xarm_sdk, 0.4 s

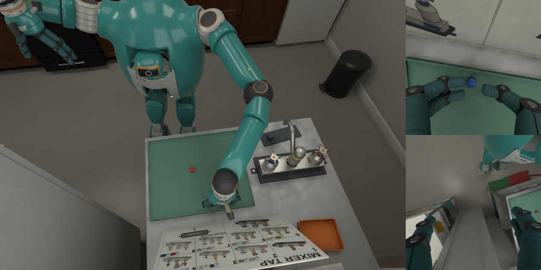R 289 -247 389, 0 0 -100, 0 100 0, 126, tips 0 -75 146, 12 74 147, -12 74 147. L 583 333 31, 0 0 -100, 38 -92 0, 24, tips 0 21 130, 12 -20 131, -12 -20 131. Base. Camera 795 306 877, -50 -7 -86, -13 99 -1
right.set_servo_cartesian([288.7, -246.9, 389.0, 179.9, -0.1, 180.0])
right.set_gripper_position(850)
right.move_thumb(0.0, -74.9, 145.6)
right.move_index(11.5, 73.6, 146.7)
right.move_middle(-11.5, 73.7, 146.7)
left.set_servo_cartesian([582.5, 333.2, 31.1, -179.9, 0.0, 22.5])
left.set_gripper_position(162)
left.move_thumb(0.0, 21.2, 129.7)
left.move_index(11.5, -20.0, 130.7)
left.move_middle(-11.5, -19.9, 130.7)
base.move(0.0, 0.0, 0.0)

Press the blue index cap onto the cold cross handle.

right.set_servo_cartesian([288.8, -246.9, 388.8, 179.9, -0.1, 180.0])
left.set_servo_cartesian([579.1, 333.5, 11.6, -180.8, -0.8, 23.0])
left.set_gripper_position(163)
left.move_thumb(0.0, 21.1, 129.8)
left.move_index(11.5, -20.4, 131.1)
left.move_middle(-11.5, -20.1, 131.1)
base.move(0.1, 0.0, 0.0)
